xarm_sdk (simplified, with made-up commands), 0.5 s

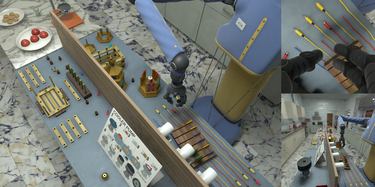R 604 5 987, -5 3 -100, -69 72 6, 18, tips 0 -21 177, 15 20 178, -15 19 178. Base. Camera 1185 537 2202, -30 -47 -83, -85 53 0
arm.set_servo_cartesian([603.8, 5.3, 986.5, 176.5, -0.8, -135.8])
arm.set_gripper_position(101)
arm.move_thumb(0.0, -21.0, 176.6)
arm.move_index(15.2, 19.8, 178.3)
arm.move_middle(-15.2, 19.3, 177.9)
base.move(0.0, 0.0, 0.0)

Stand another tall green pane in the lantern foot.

arm.set_servo_cartesian([632.3, 142.1, 978.7, 176.6, -0.3, -165.6])
arm.set_gripper_position(102)
arm.move_thumb(0.0, -20.7, 176.6)
arm.move_index(15.2, 19.9, 178.3)
arm.move_middle(-15.2, 18.6, 177.8)
